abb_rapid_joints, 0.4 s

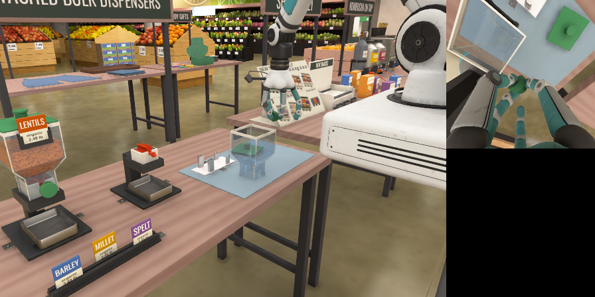R joints 21 30 110 0 39 85, 530 -175 201, 1 0 -100, -27 -96 0, 83, tips 0 -23 148, 15 1 149, 37 51 151, -37 51 151, -12 3 148. Torso joints 748. Base. Camera -86 694 480, 66 -66 -36, -71 -71 -1
MoveAbsJ [20.6,29.6,110.4,0.3,39.4,84.9], vmax, fine, tool0;
g_MoveTo 83.3;
Set_thumb [0.0,-23.1,147.6];
Set_index [15.1,1.3,149.2];
Set_middle [37.1,51.2,151.0];
Set_ring [-36.9,50.7,150.5];
Set_little [-12.1,3.3,147.7];
Set_torso [747.9];
Set_base [0.0,0.0,0.0];

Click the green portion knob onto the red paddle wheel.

MoveAbsJ [14.4,25.0,107.6,0.9,46.9,74.1], vmax, fine, tool0;
g_MoveTo 68.0;
Set_thumb [0.0,-9.3,140.9];
Set_index [4.1,-3.6,144.9];
Set_middle [37.4,51.4,151.0];
Set_ring [-37.2,50.9,150.5];
Set_little [-2.1,-2.9,144.1];
